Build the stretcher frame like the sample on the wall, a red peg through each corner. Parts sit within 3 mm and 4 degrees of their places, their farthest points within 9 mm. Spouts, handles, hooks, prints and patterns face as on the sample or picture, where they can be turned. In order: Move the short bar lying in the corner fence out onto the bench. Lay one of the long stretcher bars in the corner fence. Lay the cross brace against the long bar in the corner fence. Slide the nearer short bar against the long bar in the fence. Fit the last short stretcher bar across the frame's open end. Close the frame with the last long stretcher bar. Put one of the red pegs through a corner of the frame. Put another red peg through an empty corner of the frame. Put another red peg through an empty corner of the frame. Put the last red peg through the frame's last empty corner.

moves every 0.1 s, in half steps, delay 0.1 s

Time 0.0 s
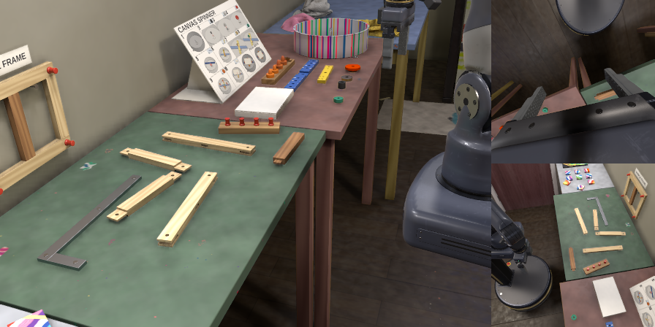C528 R583593555500600500448500414110e603495483

hold
B504503500
B513510500
B525520500
B535528500
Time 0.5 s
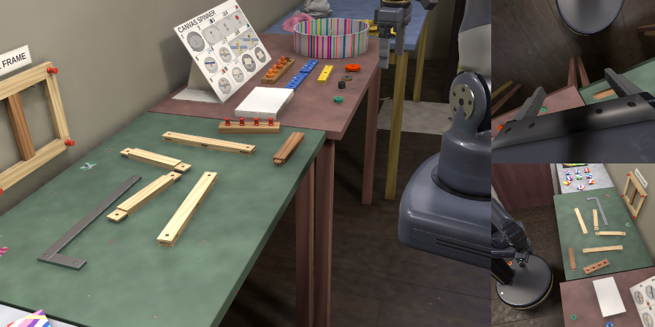C528 R579593554500600500448500414110e600495483

B542533500
B543533501
B539530501
B532525500
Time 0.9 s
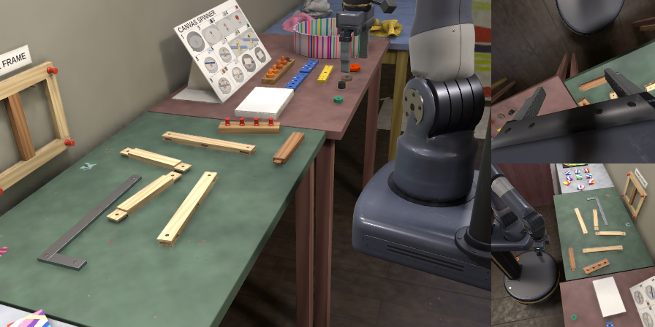C528 R556593552500600500449500414110e579495480

B522518500
B510508500
hold
hold
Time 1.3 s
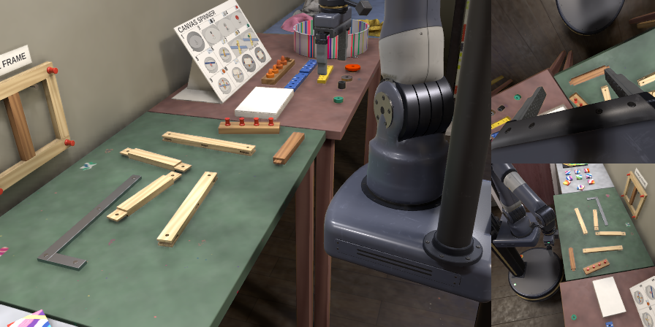C528 R545593550500600500449500414110e566495479

hold
hold
hold
hold
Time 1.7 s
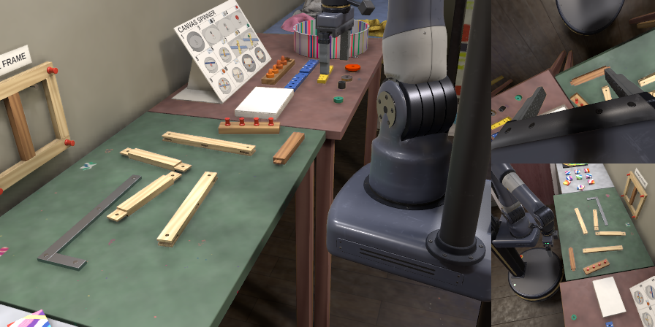C528 R546593550500600500449500414110e566495479

R485506494500494500460
R463514485500486500460
R441522476500476500460
R424528469500470500460
R409534462500464500466
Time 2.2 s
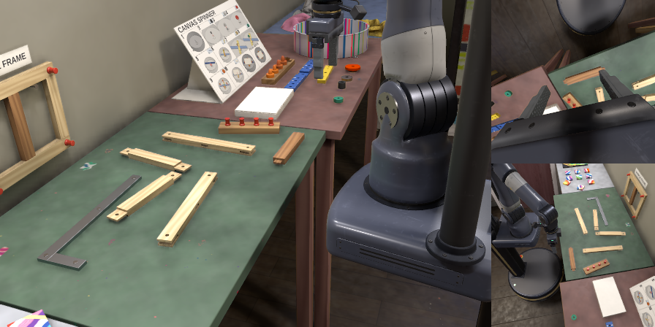C528 R539596547500600500458500409088e564495479

R396538458499460502500
R396540458499460502500
R396540458500458503500
R393540456500458503500
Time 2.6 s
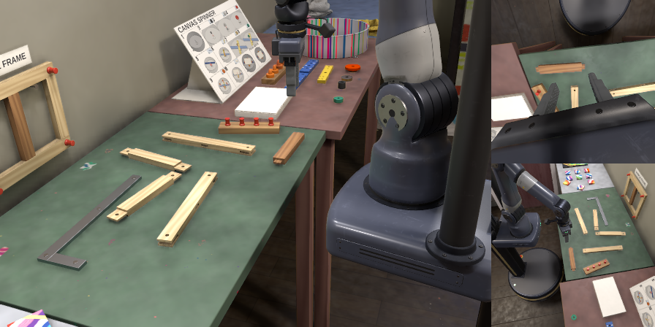C528 R518604538501600500485500401054e557496483

R395538457500460500500
R395540457500458500500
R394540459499458502500
R396540458499458502500
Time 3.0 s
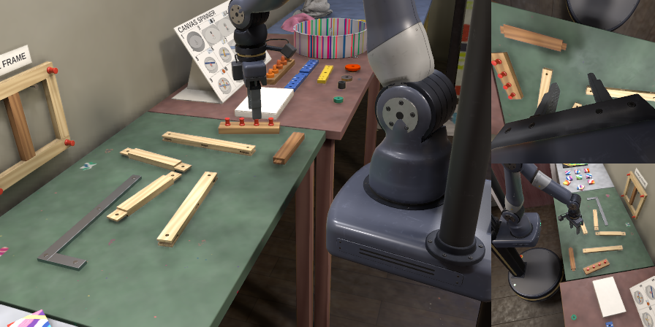C528 R495613528501600500517500401054e544500487

R395540457500458503500
R393540456500458503500
R394540459499458502500
R395540460499458502500
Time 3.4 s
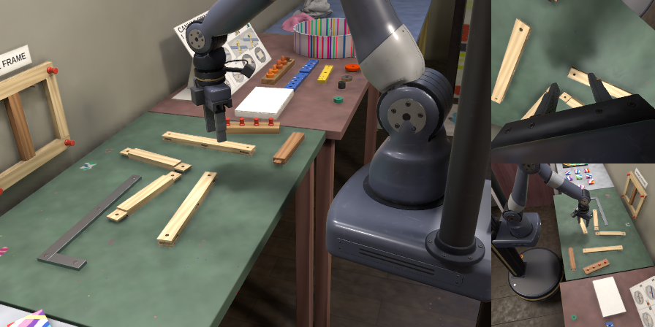C528 R472622519501600501547500412054e527507489

R396538458499460502500
R401536459499462502500
R407536464500462503500
R421530469500468503500
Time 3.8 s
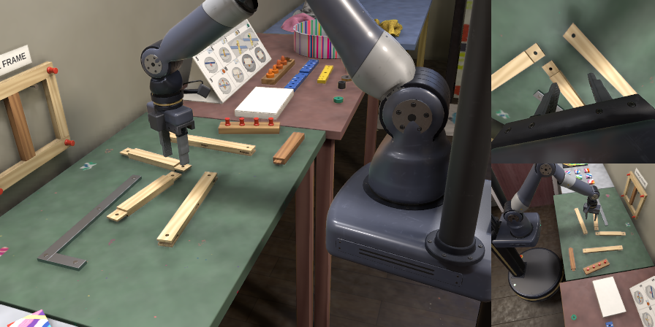C528 R449630509501600500571499430054e511519488

R439522475499476502500
R459514485500484500500
R474508491502490501500
R489502494500494503500
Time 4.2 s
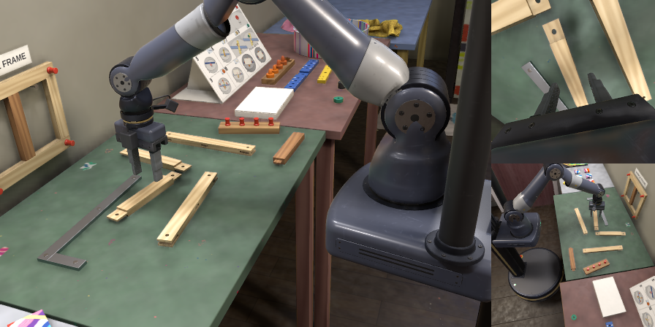C528 R435636503501600500584499445054e501528485

R498500499499498502500
hold
hold
hold
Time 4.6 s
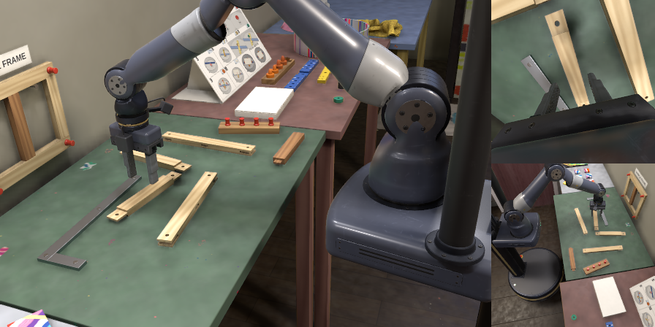C528 R433637502500600500585500447054e500529485

hold
R504496501
R506494502
R504496501
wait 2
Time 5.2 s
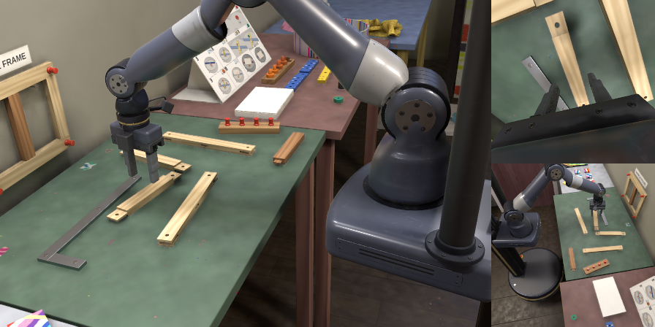C528 R434636503500600500585500447054e500529485

hold
R503514500
R501532498
R501542498
R501542498
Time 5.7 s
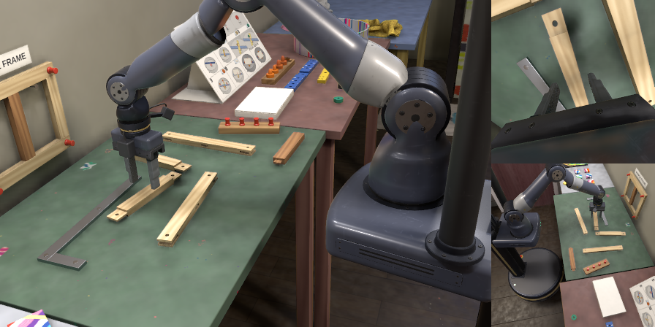C528 R433641502500600500585500447054e499531486

R503536500
R503526500
R503512502
hold
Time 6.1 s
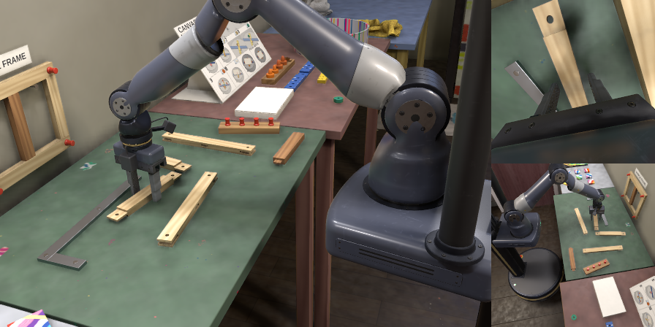C528 R433648502500600500585500447054e496535486

R503498500
hold
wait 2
R502498501502500501460
R502498501502500501460
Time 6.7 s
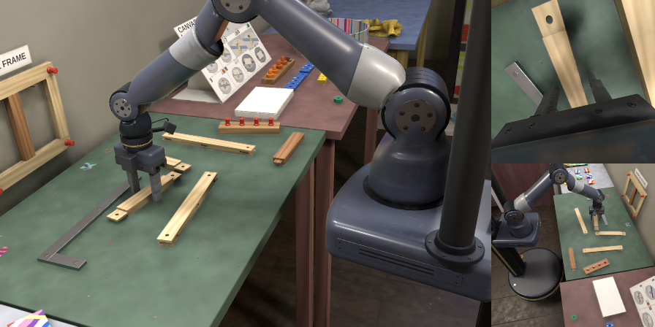C528 R433649502500600500585500447054e496535486

R503498500500500500460
R503498500500500500460
R503498500500500500464
hold
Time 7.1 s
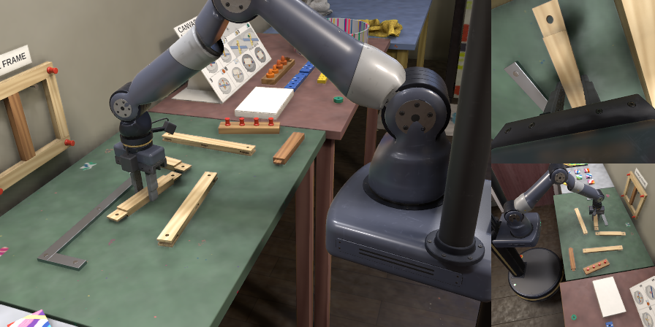C528 R433649502500600501585500447031e496535486

hold
R502498501
R502488501
R502468501
R502450497500502500500
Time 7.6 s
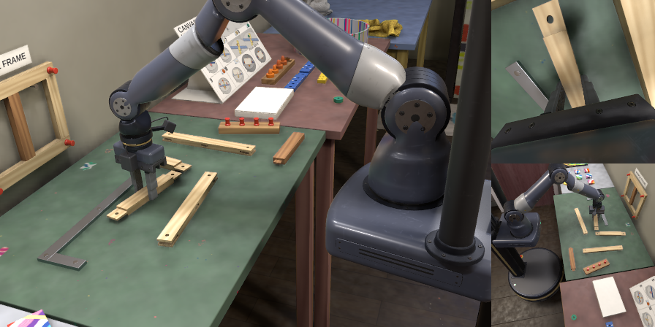C528 R433647502500600501585500447030e496535486

R503440492500506500500
R503446475499518502500
R506464448499536502500
R507482423500554500500
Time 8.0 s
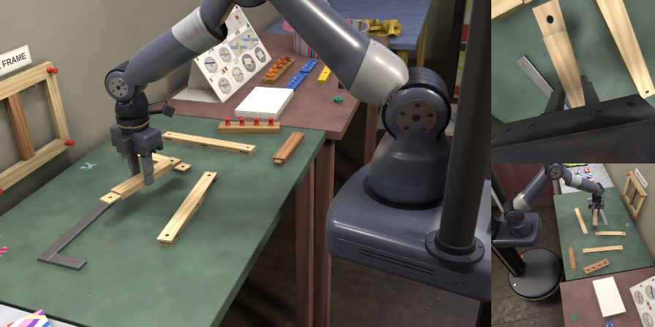C528 R434636498499600500579501439030e500528484

R508492412498564499500
R508496404498568499500
R508496404500568500500
R508498404499568502500
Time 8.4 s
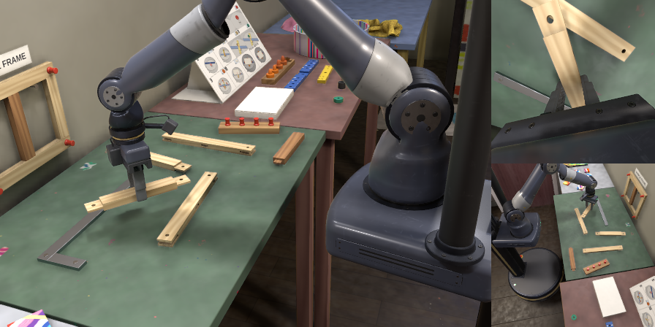C528 R435634479500600501542501409030e502524474

R508500404499570502500
R507500413497564500500
R508504422498558499500
R508508436500548500500
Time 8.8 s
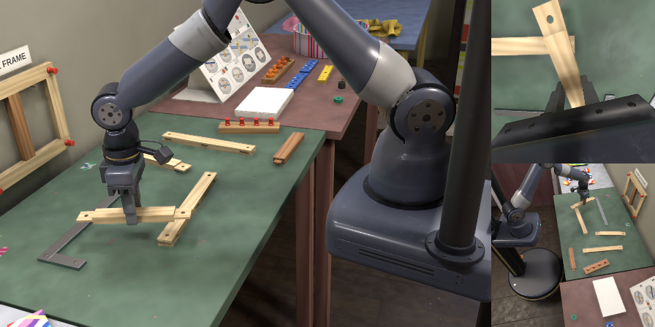C528 R437635458500600500493500400030e503523464

R506512452499536502500
R505518464497528500500
R503526472498520499500
R503532482500514500500
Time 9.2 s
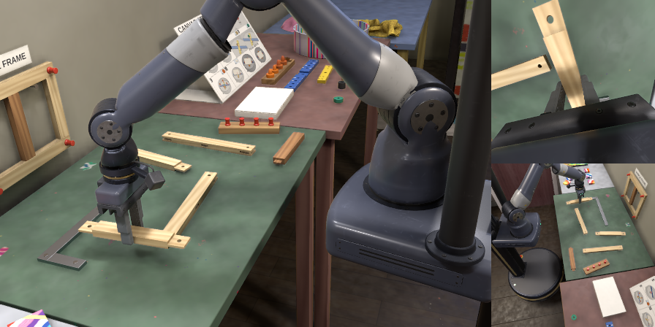C528 R438639448500600500468500405030e502524458

R503536492
R502534497
R503530500
R503520500
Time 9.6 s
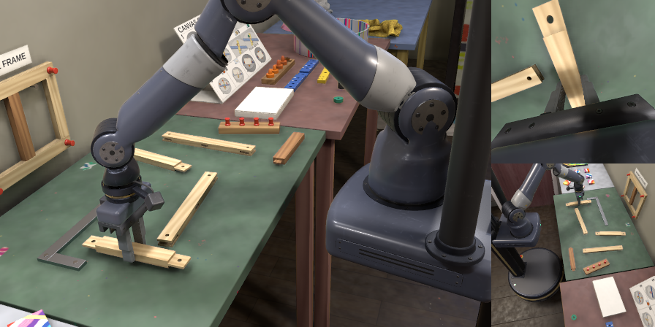C528 R438646446500600500464500407030e498529456

hold
hold
hold
R502498501500502500523
hold
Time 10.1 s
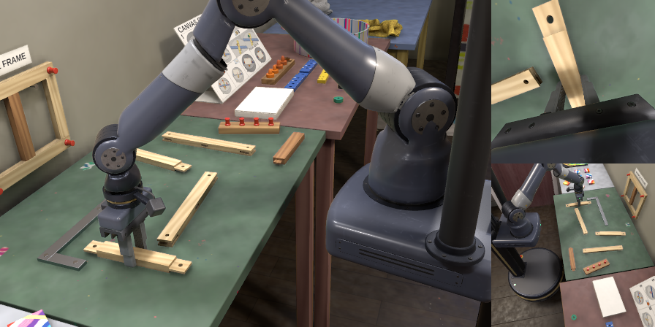C528 R438649446500600500464500407030e497530456

hold
hold
hold
hold
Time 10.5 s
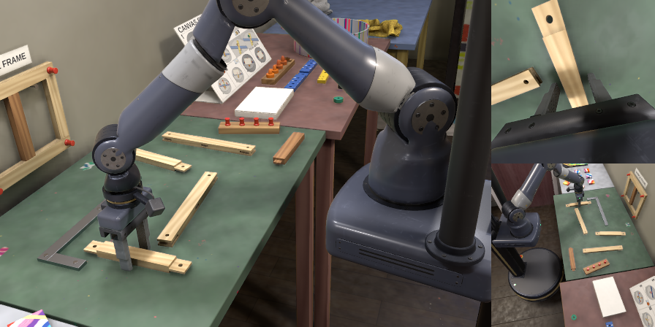C528 R438649446500600500463500407053e497530456

R502488501
R502470501
R503454502500498500500
R504444505500494500500
R509448514500484500500
